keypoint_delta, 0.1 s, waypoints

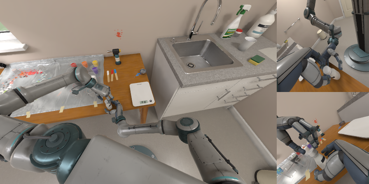R -207 642 322, -88 24 42, 43 1 90, 58, tips 15 11 122, 21 84 123, 4 84 123, -12 84 120, -28 86 105. L -214 578 329, -1 100 -3, -97 0 25, 44, tips 15 -18 122, 24 -77 123, 7 -77 123, -8 -31 78, -18 -32 70. Camera 1454, 0 83 56, 100 0 0

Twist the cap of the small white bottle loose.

R500500500498500496502500504t500500500i500500500m500501500r500500500l500501500 L508505532482491438492491442t500500500i500500500r500500499l500500501
